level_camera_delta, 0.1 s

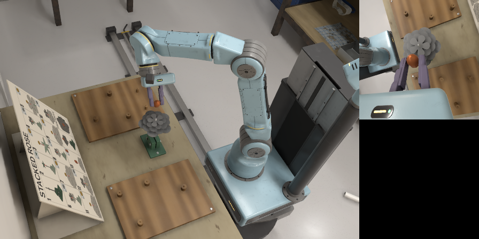R 27 985 822, 20 73 -66, -96 0 -29, 22. Camera 1166, 9 79 61, 99 -11 0

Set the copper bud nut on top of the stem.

R502497490485524498492
